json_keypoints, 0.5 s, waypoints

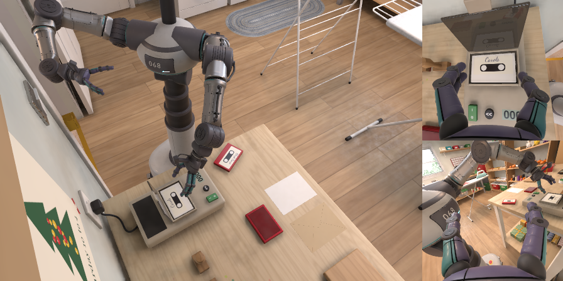R 288 -109 1091, -10 99 -7, 99 9 -14, 83, tips 0 -50 96, 8 49 97, -8 49 97. L 527 206 979, 55 -37 -75, -73 -64 -23, 68, tips 0 40 96, 8 -39 97, -8 -39 97. Camera 865 380 1707, -57 -14 -81, -25 97 1
{"right": {"points": [300.7, -228.0, 1099.5, 237.5, -113.7, 1098.2, 339.3, -104.2, 1084.1], "thumb": [0.0, -49.8, 96.1], "index": [7.6, 49.0, 96.9], "middle": [-7.6, 49.0, 96.9]}, "left": {"points": [460.6, 249.9, 1068.8, 494.6, 177.4, 969.1, 559.5, 234.0, 989.3], "thumb": [0.0, 40.4, 95.9], "index": [7.6, -39.3, 96.6], "middle": [-7.6, -39.3, 96.6]}}

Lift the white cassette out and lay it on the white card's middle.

{"right": {"points": [300.8, -227.8, 1099.6, 237.6, -113.5, 1098.3, 339.4, -104.0, 1084.3]}, "left": {"points": [474.5, 245.7, 1022.2, 512.0, 163.8, 931.4, 577.1, 220.6, 950.1], "thumb": [0.0, 39.9, 96.2], "index": [7.6, -39.4, 96.5], "middle": [-7.6, -39.4, 96.5]}}
